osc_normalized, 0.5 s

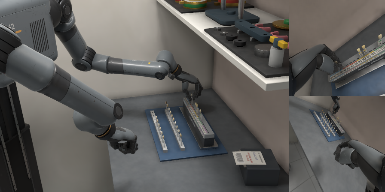R 442 -18 157, 1 0 -100, 46 89 0, 0, tips 36 77 95, 30 110 121, 6 41 65, -13 37 59. L 492 557 110, 7 4 -100, -81 -58 -8, 8, tips 24 -40 123, 24 -54 123, 6 -76 125, -15 -76 121. Base. Camera 890 -783 804, -38 81 -44, 91 41 -4

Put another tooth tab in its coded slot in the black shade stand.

[0.000, 0.000, 0.000, 0.000, 0.000, 0.000, 1.00, 0.000, 0.000, 0.000, 0.000, 0.000, 0.000, 0.000, 0.000, 0.000, 0.000, 0.000, 0.000, 0.005, 0.001, -0.056, 0.000, 0.000, 0.000, 1.00, 0.000, 0.000, 0.000, 0.000, 0.000, 0.000, 0.000, 0.000, 0.000, 0.000, 0.000, 0.000, 0.000, 0.000, 0.000]
